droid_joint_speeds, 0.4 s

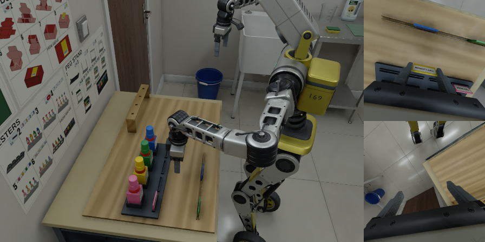R joints 132 32 -109 103 -55 87 -115, 389 -109 295, 0 0 -100, 0 100 0, 110. L joints 66 94 -75 108 89 -81 33, 330 466 83, -1 -1 -100, -31 95 0, 59. Torso joints 441. Base. Camera 19 1125 899, 32 -70 -64, -90 -43 2

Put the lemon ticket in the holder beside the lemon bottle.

[0.00, 0.00, 0.00, 0.00, 0.00, 0.00, 0.00, 0.00, -0.03, -0.25, 0.06, -0.85, 0.03, -0.03, -0.61, 0.55, 0.000, 0.000, 0.000, 0.000]
